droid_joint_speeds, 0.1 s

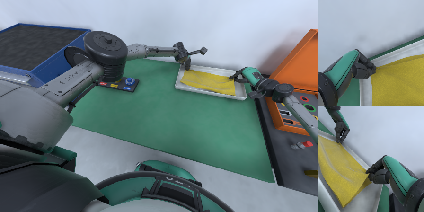R joints 44 43 -39 70 115 -22 -65, 689 -242 35, 52 32 -79, 68 41 61, 0, tips 15 47 123, 25 53 126, 5 37 120, -10 43 56, -22 42 51. L joints 94 6 -116 45 69 -31 71, 739 17 27, 14 -24 -96, -99 -9 -12, 0, tips 15 -40 125, 23 -48 125, 5 -47 126, -10 -43 56, -22 -42 51. Torso joints 229. Base. Head 16 49. Camera 135 21 467, 52 18 -83, 27 -96 -4

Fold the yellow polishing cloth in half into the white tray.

[0.01, -0.02, 0.02, -0.04, 0.01, -0.03, -0.03, 1.00, 0.000, 0.000, 0.000, 0.000, 0.000, 0.000, 0.000, 0.000, 0.000, 0.000, 0.000, 0.000, 0.000, 0.000, 0.000, -0.01, -0.01, 0.00, -0.02, 0.01, 0.00, -0.01, 0.99, 0.000, 0.000, 0.000, 0.000, 0.000, 0.000, 0.000, 0.000, 0.000, 0.000, 0.000, 0.000, 0.000, 0.000, 0.000, 0.000, 0.000, 0.000, 0.00, 0.00, 0.00]
